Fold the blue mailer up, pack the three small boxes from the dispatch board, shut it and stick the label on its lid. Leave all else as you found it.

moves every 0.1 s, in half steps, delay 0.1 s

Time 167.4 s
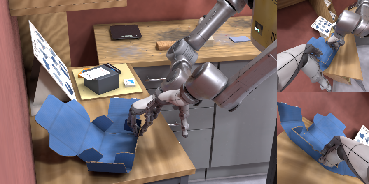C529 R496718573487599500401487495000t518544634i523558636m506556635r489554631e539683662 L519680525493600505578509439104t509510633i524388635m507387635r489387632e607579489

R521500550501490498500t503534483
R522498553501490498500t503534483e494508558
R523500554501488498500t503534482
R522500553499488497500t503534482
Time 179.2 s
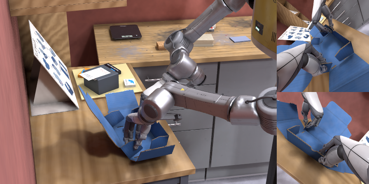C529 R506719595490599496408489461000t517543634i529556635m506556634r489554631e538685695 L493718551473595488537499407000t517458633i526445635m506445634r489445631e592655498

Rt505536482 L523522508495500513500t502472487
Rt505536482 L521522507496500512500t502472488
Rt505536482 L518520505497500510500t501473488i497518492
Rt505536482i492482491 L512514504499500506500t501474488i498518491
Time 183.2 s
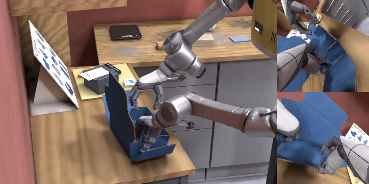C529 R500706596490599499401490493055t513516634i525587635m507587635r488587631e536683684 L497722553462591485537500407000t517458633i527445635m506445634r489446631e600661497

R493498505502512501500t499495500i500504500m500504500r500504500 Lt498473488i494514494
R493498505502512501500t500499500i500501500m500501500r500501500 Lt498472487i493510495m499504498
R493498505500512500500t499496500i500504500m500504500r500504500 Lt498472487i494513494
R492498502500512500500t500499500i500501500m500501500r500501500 Lt498473488i495516492
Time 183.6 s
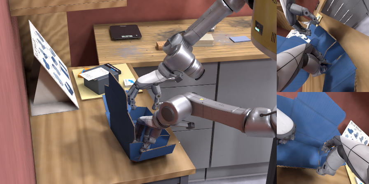C529 R499706597490599501401490500061t512512634i525589635m507590635r488590631e536684681 L497722553462591485537500407000t517458633i526444635m506445634r489445631e600661497

R492498502500512500500t499496500i500504500m500504500r500504500 Lt498474489
R494498503499512502500t500499500i500501500m500501500r501501500 Lt498474489i495518492
R494500503499512502500t499496500i500504500m500504500r501504500 Lt498475489i499520491
R494500503500512500500t499493500i500507500m500507500r500507500 Lt497475489
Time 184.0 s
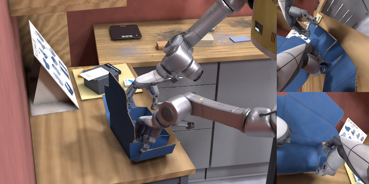C529 R497706597489599501401489510067t512509634i525592635m507593635r489593631e537684678 L497722553462591485537500407000t517458633i525444635m505445634r489446631e600661497

Rt498490500i500510500m500510500r500510500 Lt497474488i496517492
Rt498490500i500510500m500511500r500511500 Lt497474488i497518491
Rt499491500i500509500m500509500r500509500 Lt497474488
Lt497474488
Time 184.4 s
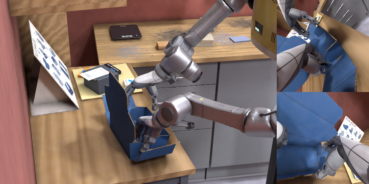C529 R496706597490599501401490514091t510498634i525604635m507605635r489605632e537684677 L497722553462591485537500407000t517458633i524445635m505445634r489446631e600661497

Lt497474488i496517492
Lt497474488
R498500504 Lt497473488i495515493
R495504504499498502500e492492507 Lt497472488i493511495m500503499
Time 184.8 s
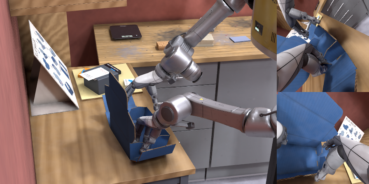C529 R496706597490599502401490514098t509494634i525608635m507609635r489609632e537684677 L497722552462591484538500407000t517460634i529447635m505445634r489446631e600661497

R494508503501496503500e491492509 Lt497472488i493512494
R493508501501494503500 Lt497473488i495516492m500504498
R496508500 Lt497474488i496519490
R499506502 Lt496475488
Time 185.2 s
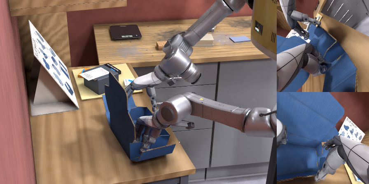C529 R494708597488599502401488511098t509494634i525608635m507609635r489609632e536683679 L497722553462591485537500407000t517458633i525444635m506445634r489446631e600661497

R501506503 Lt496474488i496518491
R501506503 Lt496474489
R501506503 Lt496474489i497519491
R502506501 Lt496474489i498520491
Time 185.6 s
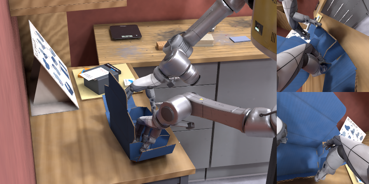C529 R494710597488599502401488510098t509494634i525608635m507609635r489609632e536684679 L497722553462591485537500407000t517458633i522444635m506445634r489446631e600661497

R502506501 Lt496474488i498520490
Lt495474488
Lt495474488i497519491
Lt495474488i496517492
